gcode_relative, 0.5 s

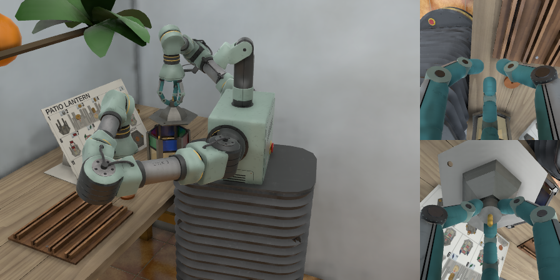R 319 -205 252, 0 0 -100, -2 100 0, 20, tips 0 -18 145, 16 10 145, -15 9 145. L 337 235 159, 0 0 -100, 90 44 0, 19, tips 0 18 146, 15 -9 146, -14 -9 147. Base. Camera -176 1331 854, 20 -88 -43, -97 -23 1

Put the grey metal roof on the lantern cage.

T1 G91 G1 X0.5 Y47.6 Z-8.9 A-0.2 B-0.4 C0.0 S26.7
T1 M100 (thumb) 0.0 -0.2 -1.0
T1 M100 (middle) -1.0 -0.2 1.0
T2 G91 G1 X0.0 Y0.8 Z-0.2 A0.0 B0.0 C0.0 S19.2
